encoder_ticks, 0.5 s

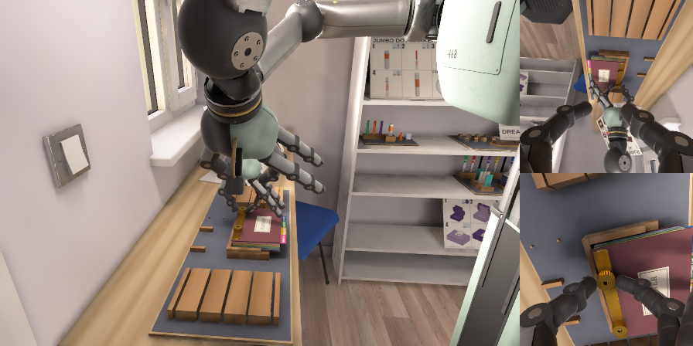R joints 91 10 -117 77 -64 7 -12, 566 -45 76, 1 1 -100, -99 16 0, 19, tips 0 -19 144, 23 96 135, 0 17 145, -23 97 134. L joints 100 62 -98 103 -64 30 -42, 522 215 272, -1 -57 -82, 100 -2 0, 30, tips 0 25 145, 23 -103 129, 0 -23 146, -23 -102 129. Torso joints 856. Base. Camera 473 642 455, 7 -92 -38, -100 -7 0
3088,2157,720,2927,1324,2124,1916,19,0,-19,144,23,96,135,0,17,145,-23,97,134,3181,2749,928,3225,1323,2387,1568,30,0,25,145,23,-103,129,0,-23,146,-23,-102,129,856,0,0,2048

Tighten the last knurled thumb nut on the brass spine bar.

3147,2123,611,2947,1415,2193,1375,19,0,-22,145,23,102,129,0,15,146,-23,103,129,3181,2748,928,3225,1323,2386,1569,30,0,25,145,23,-103,129,0,-23,146,-23,-102,129,856,0,0,2048
